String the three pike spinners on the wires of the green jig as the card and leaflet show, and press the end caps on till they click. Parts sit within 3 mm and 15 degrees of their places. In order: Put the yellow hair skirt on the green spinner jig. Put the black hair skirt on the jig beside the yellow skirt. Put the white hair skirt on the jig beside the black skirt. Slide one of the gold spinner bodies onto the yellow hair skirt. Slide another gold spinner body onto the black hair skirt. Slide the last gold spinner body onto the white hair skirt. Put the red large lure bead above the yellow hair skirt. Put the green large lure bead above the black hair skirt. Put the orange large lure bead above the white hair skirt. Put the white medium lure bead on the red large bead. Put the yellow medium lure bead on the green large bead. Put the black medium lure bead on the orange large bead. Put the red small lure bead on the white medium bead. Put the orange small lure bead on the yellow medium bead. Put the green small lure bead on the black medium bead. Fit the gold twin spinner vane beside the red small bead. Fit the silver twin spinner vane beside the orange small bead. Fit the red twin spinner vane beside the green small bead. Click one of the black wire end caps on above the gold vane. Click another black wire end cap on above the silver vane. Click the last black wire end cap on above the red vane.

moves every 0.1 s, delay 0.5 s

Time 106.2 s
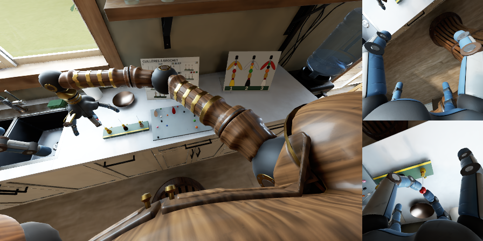C557 R382647341501600500434501575013t500483662i618500677m500516661r385500677e486579346 L398565258500600500590500544195t500610679i610500679m500390679r390500679e342531180

R502508500
R502511499t500504497i499500500m500497499
R501513499
R501523499e496509495
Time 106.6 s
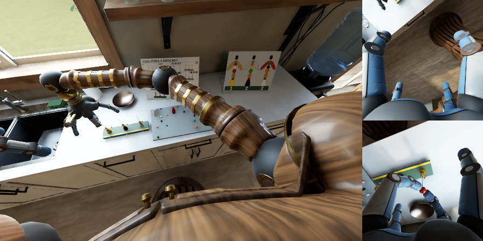C557 R382647341500600500434500575013t500483662i618500677m500516661r385500677e487579347 L398565258500600500590500544195t500610679i610500679m500390679r390500679e342531180

R502532499i499500500m500495498e496514494
R502529499e496514494
R501519499e497509495
R502509499
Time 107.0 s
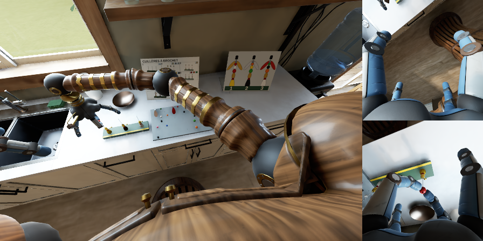C557 R382653341500600500434500575013t500484662i617500677m500517662r385500677e487582346 L398565258500600500590500544195t500610679i610500679m500390679r390500679e342531180

R502502499
Rm500494496
hold
hold
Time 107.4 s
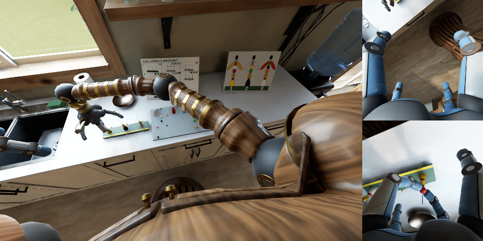C557 R382664341500600500434500575013t500484661i616500677m500517663r385500677e487587344 L398565258500600500590500544195t500610679i610500679m500390679r390500679e342531180

Rt500501499m500497498
Rt500501500m500500501
Rt500499500m500501500
Rt500498500m500502500
Rt500497500m500502500
Rt500497500m500503500
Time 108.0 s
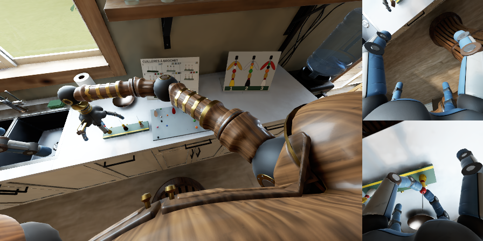C557 R382665341500600500434500575013t500484661i616500677m500517663r385500677e487588345 L398565258500600500590500544195t500610679i610500679m500390679r390500679e342532180

Rt500497500m500504500
Ri514500492r485500492
Rt500498501i520500489r480500489
Ri520500488r478500486
R501494500i514500491r483500488
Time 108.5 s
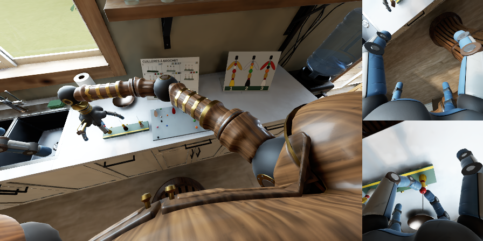C557 R382665341500600500434500575019t500481662i616500677m500519663r385500677e487588345 L398565258500600500590500544195t500610679i610500679m500390679r390500679e342532180

R501484499i512500491r488500491
R501473499i509500493
R502464499i506500495r496500497
R505461500e498480504
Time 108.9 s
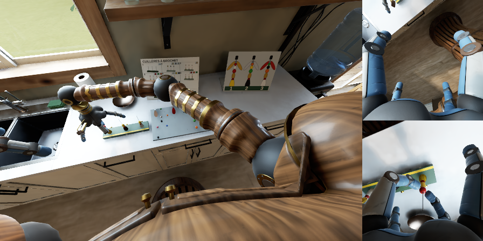C557 R382665341500600500434500575024t500479662i633500668m500522663r367500668e487588345 L398565258500600500590500544195t500610679i610500679m500390679r390500679e342532180

R509464501e502482506
R518474502e510490510
R531486504e523497517
R542494507e535503522
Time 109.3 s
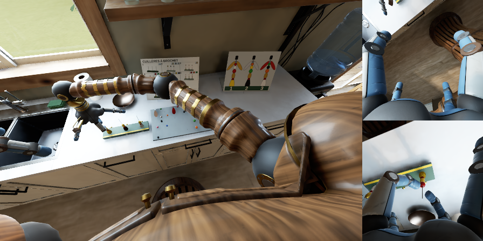C557 R382655341500600500434500575025t500478663i644500659m500523663r355500658e487584346 L398565258500600500590500544195t500610679i610500679m500390679r390500679e342532180

R549497508e539507522
R553500508499499499500e543508521
R553502508e544506519
R552502508
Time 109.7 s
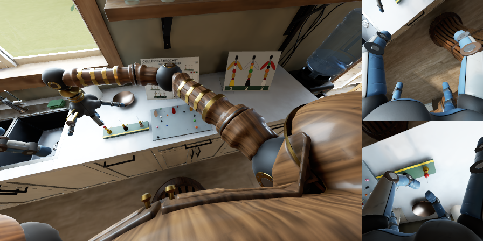C557 R390643343500600501434499575025t500478663i645500658m500523663r354500658e495578353 L398565258500600500590500544195t500610679i610500679m500390679r390500679e342531180

R552503508
R553505508
R553506508e547507509
R553507508500499499500e547504507
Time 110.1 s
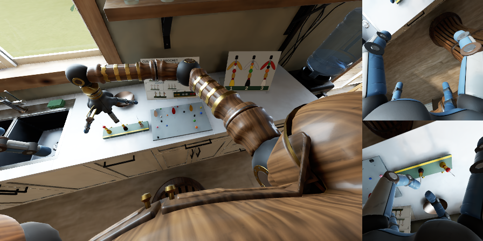C557 R411643346499600501433499574025t500478663i645500658m500523663r354500658e515581362 L398565258500600500590500544195t500610679i610500679m500390679r390500679e342532179

R553508508e548507504
R552508508e548509501
R552509508e548509498
R552509508499500499500e549507496
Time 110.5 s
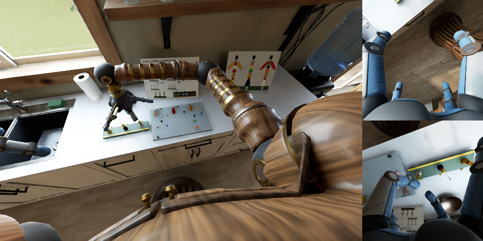C557 R434645350499600500433499574025t500478663i645500658m500523663r354500658e537585368 L398565258500600500590500544195t500610679i610500679m500390679r390500679e342532179

R552509508e549507493
R552509508e549505491
R552509508e549504488
R552509508500499499500e549505485
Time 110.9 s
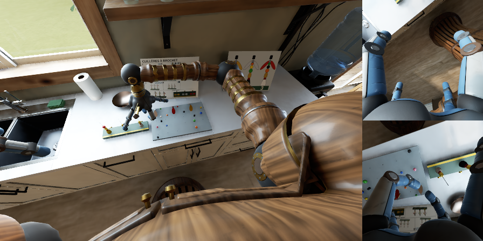C557 R459649354499600501432499574025t500478663i645500658m500523663r354500658e560589368 L398565258500600500590500544195t500610679i610500679m500390679r390500679e341532179

R551509507e548503483
R551509507e547501481
R550508508e546500479
R548508508e542501477
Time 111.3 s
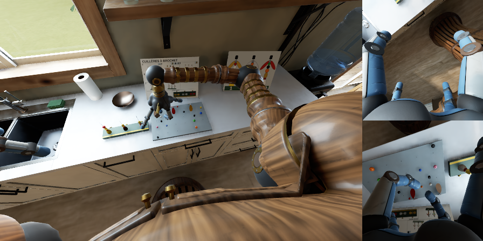C557 R479652358499600500432499573025t500478663i645500658m500523663r354500658e583591364 L398565258500600500590500544195t500610679i610500679m500390679r390500679e341532179

R544508507e536499478
R538509505
R532509504
R525509504
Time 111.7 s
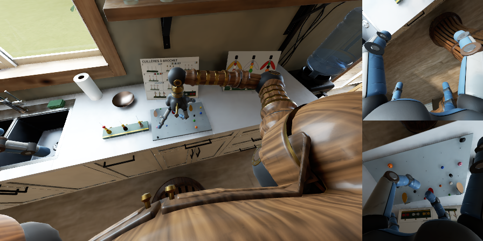C557 R501656361499600501431499573025t500478663i645500658m500523663r354500658e605592355 L397565258500600500590500544195t500610679i610500679m500390679r390500679e341532179

R520510503
R513510501
R506508500500499500500
R502505500
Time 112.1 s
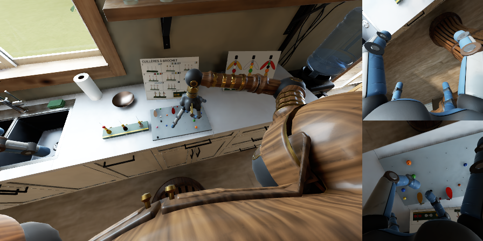C557 R518661364499600500431499573025t500478663i645500658m500523663r354500658e621593345 L397565258500600500590500544195t500610679i610500679m500390679r390500679e340532179

hold
R500500499
hold
hold
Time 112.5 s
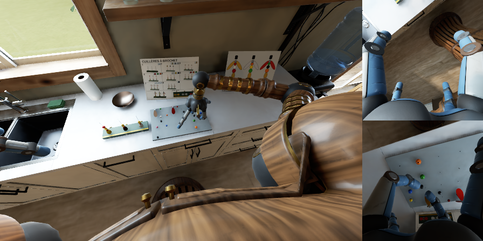C557 R524665365500600500431500572025t500478663i645500658m500523663r354500658e625594340 L397565258500600500590500544195t500610679i610500679m500390679r390500679e340532179

hold
R501507499
R501515499
R501523499e497509498
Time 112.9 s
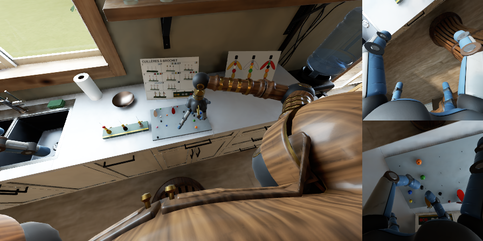C557 R524666365500600500431500572025t500478663i645500658m500523663r354500658e625595340 L397565258500600500590500544195t500610679i610500679m500390679r390500679e341532179

R501528499
R501526499
R501520499
R500515499
R500511499
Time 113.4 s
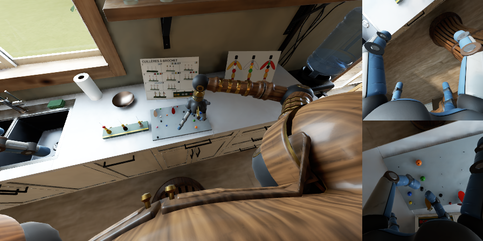C557 R524671365500600500431500572025t500478663i646500658m500523663r354500658e625598340 L397565258500600500590500544195t500610679i610500679m500390679r390500679e341532179

R501506498
R501501499
Rt500499501
hold
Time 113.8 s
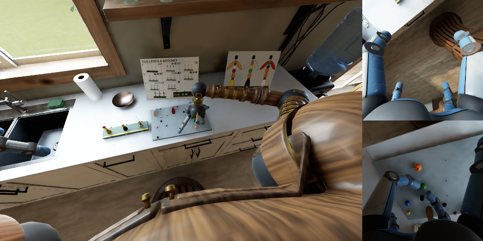C557 R524681365500600500431500572025t500478663i645500658m500523663r354500658e624603338 L397565258500600500590500544195t500610679i610500679m500390679r390500679e341532179

hold
Rt500504501m500496501
hold
Rt500504500m500495500
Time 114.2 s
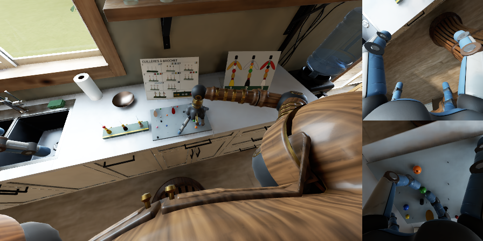C557 R524683365500600500431500572024t500479662i645500658m500522662r354500658e624603337 L397565258500600500590500544195t500610679i610500679m500390679r390500679e341532179

Rt500505500m500495500
Rt500500501m500499500
Rt500501499i499500501m500498498r501500501
Rt500502497i493500506m500495496r505500504
Rr510500508
R501498499t500503498i492500506
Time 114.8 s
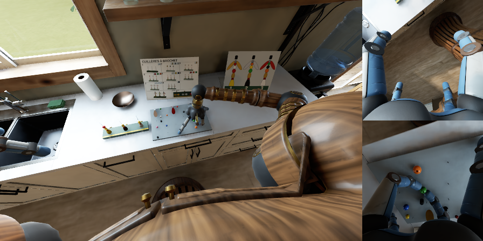C557 R524683365500600500431500572015t500483663i645500658m500518663r354500658e624603338 L397565258500600500590500544195t500610679i610500679m500390679r390500679e341532180

R501494499t500503499i492500506r508500506
R500492500i492500506r508500506
R500491499i492500505r508500505
R501487499i492500505r508500505
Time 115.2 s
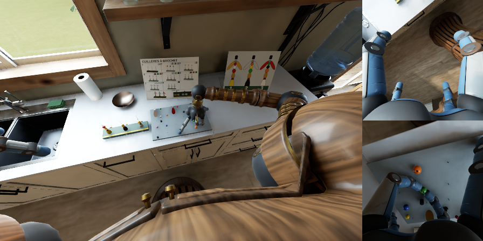C557 R524684365500600500431500572014t500484662i641500662m500517662r359500662e624603337 L397565258500600500590500544195t500610679i610500679m500390679r390500679e341532179

R501480499i492500505r508500505e500487506
R495473498t500503498i492500505r508500505
R486470497i492500504r507500504
R474473496
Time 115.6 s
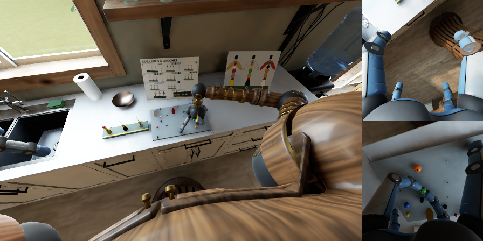C557 R524681365500600500431500572014t500484662i632500668m500517662r369500669e624602338 L397565258500600500590500544195t500610679i610500679m500390679r390500679e341532179

R461479494
R452484492500501499500i496500502r502500500e456499531
R449486491e451497531
R449485491r502500501e450497527
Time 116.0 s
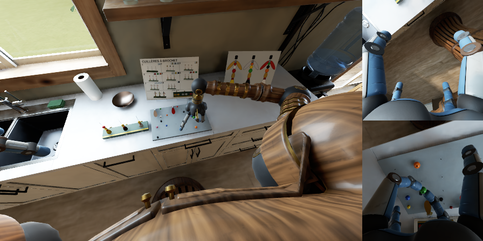C557 R521670365500600500431499572014t500484662i622500674m500517662r378500675e623597342 L397565258500600500590500544195t500610679i610500679m500390679r390500679e340532179

R449485491m500496498r503500501e450496524
R450485491500501501500e449498520
R450485491e449497517
R450486491e448494515
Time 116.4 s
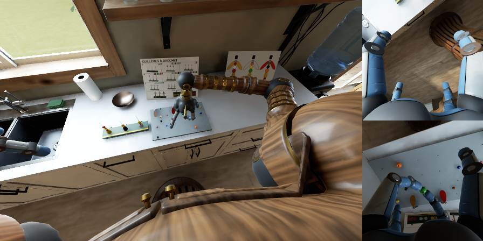C557 R501662362501600500431500573014t500484662i617500677m500517662r382500676e604596354 L397565258500600500590500544195t500610679i610500679m500390679r390500679e341532179

R450486491e447493512
R450486491500500501500e448493509
R450485492e448491506
R450486492e448491503
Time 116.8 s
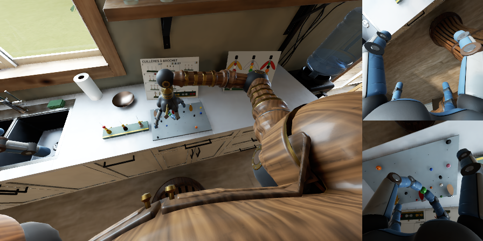C557 R478655358501600500432501574014t500484662i616500677m500517662r385500677e581594364 L397565258500600500590500544195t500610679i610500679m500390679r390500679e341532179

R450487491e448491500
R450489491500501501500e447492497
R450489492e449490495
R452490492e453489493
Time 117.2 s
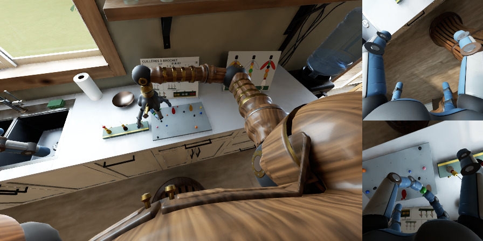C557 R455649355501600500432501574014t500484662i616500677m500517662r385500677e557590368 L398565258500600500590500544195t500610679i610500679m500390679r390500679e341532179

R456492492
R461495494
R467499495
R474503496
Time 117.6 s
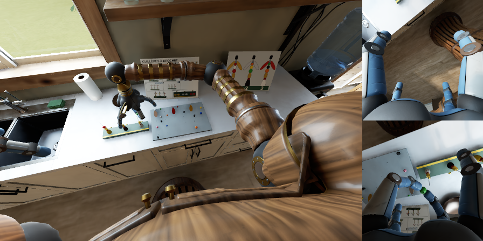C557 R432644351501600499433502574014t500484662i616500677m500517662r385500677e534585367 L398565258500600500590500544195t500610679i610500679m500390679r390500679e341532179

R481507497
R489509498
R496509499e496500498
R501506500501501501500e500499500
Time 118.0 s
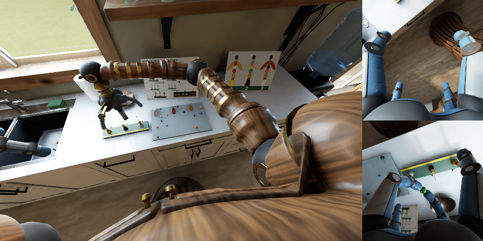C557 R414642348501600499433502574014t500484662i616500677m500517662r385500677e516583363 L398565258500600500590500544195t500610679i610500679m500390679r390500679e342532179

Re499503499
hold
R501499499
hold
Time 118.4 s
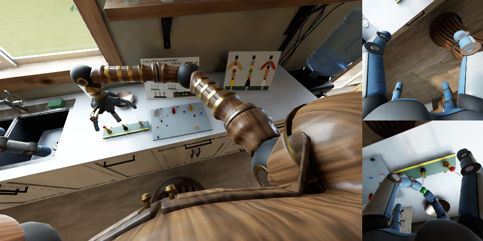C557 R407646347501600499433501574014t500484662i616500677m500517662r385500677e511583360 L398565258500600500590500544195t500610679i610500679m500390679r390500679e342532179

R501502499
R502506499
R502510499
R502512500
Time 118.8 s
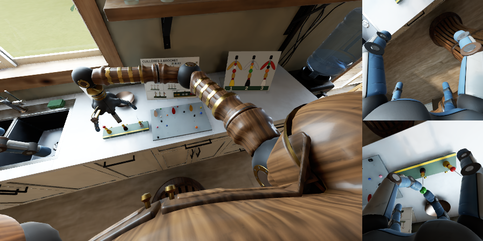C557 R407647347500600500434500575014t500484662i616500677m500517662r385500677e511584360 L398565258500600500590500544195t500610679i610500679m500390679r390500679e342532179

R502518500t500504497m501496498
R502528499e499511497
R501531499
R501525499
R502515499t500503498m500496498r499500500
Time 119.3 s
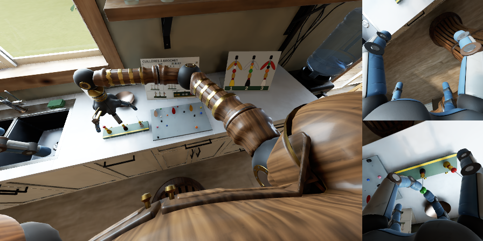C557 R407650347500600500434500575014t500484662i616500677m500517662r385500677e511587360 L398565258500600500590500544195t500610679i610500679m500390679r390500679e342532179

Rt500502499i504500498m500497499r496500498
Ri506500497r494500497
Ri507500496r493500497
Rt500502498i505500497
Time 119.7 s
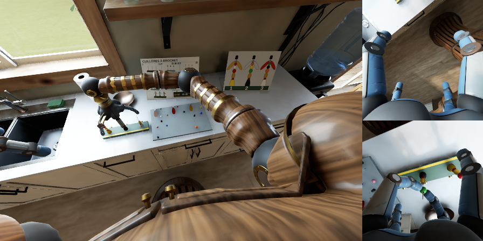C557 R408662347501600500434501575013t500484662i616500677m500517662r385500677e511592358 L398565258500600500590500544195t500610679i610500679m500390679r390500679e342532179

R501500499i504500498r496500498
hold
hold
Rt500502499
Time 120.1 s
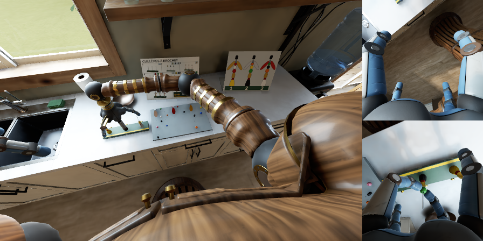C557 R408665348500600500434500575014t500484662i620500675m500518663r381500675e512593358 L398565258500600500590500544195t500610679i610500679m500390679r390500679e342532179

Rt500501500m500499500
Rt500499500i499500500m500501500r501500501
Rt500498500
Rt500498500m500502500
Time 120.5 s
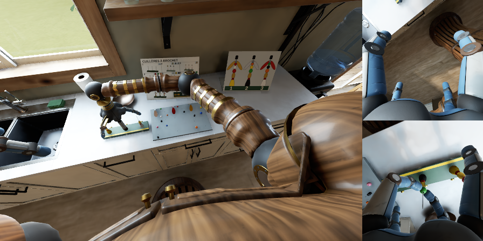C557 R408665347500600500434500575014t500484662i625500673m500518663r376500673e511593358 L398565258500600500590500544195t500610679i610500679m500390679r390500679e342532179

Rt500497500m500503500
Rt500497500m500504500
Rt500497500i508500496m500503500r493500495
Ri513500492r485500490
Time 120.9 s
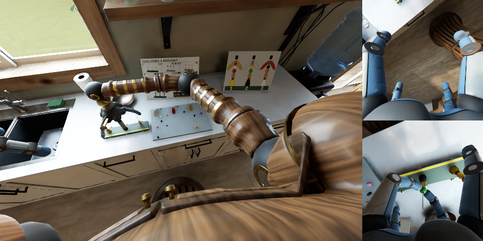C557 R408665347500600500434500575015t500483662i624500673m500518663r376500673e511593358 L398565258500600500590500544195t500610679i610500679m500390679r390500679e342532179

Ri515500490r484500489
R501497500t500499501i513500490r487500491
R501489500i510500492r491500493
R502479499i507500495r494500495
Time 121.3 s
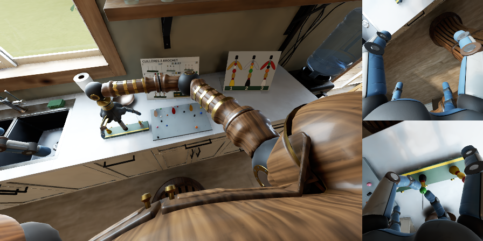C557 R408665347500600500434500575023t500479662i625500672m500522663r375500673e512593358 L398565258500600500590500544195t500610679i610500679m500390679r390500679e342532179

R502469499i504500497
R502462499r498500498e497479504
R505463499
R511470500r499500499
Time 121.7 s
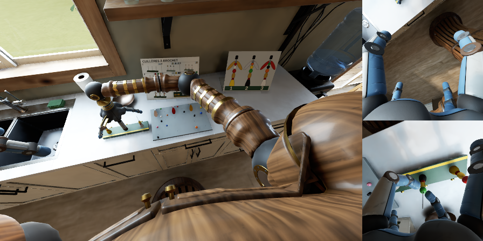C557 R408664348500600500434500575024t500478663i640500662m500522663r359500662e511592358 L398565258500600500590500544195t500610679i610500679m500390679r390500679e342532179

R523482500
R534491501500501500500e526500510
R545499502e538504512
R551503502e544507511
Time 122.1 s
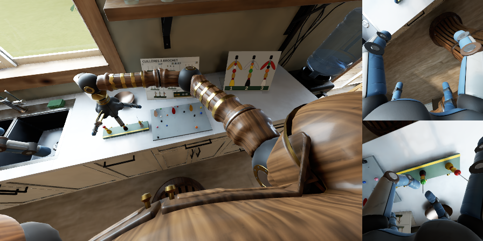C557 R408650347500600500434500575025t500478663i646500658m500522663r355500658e512585360 L398565258500600500590500544195t500610679i610500679m500390679r390500679e342532179

R553505501499501499500e545510508
R552506501499502499500e545509506
R552507501
R553508501499501499500
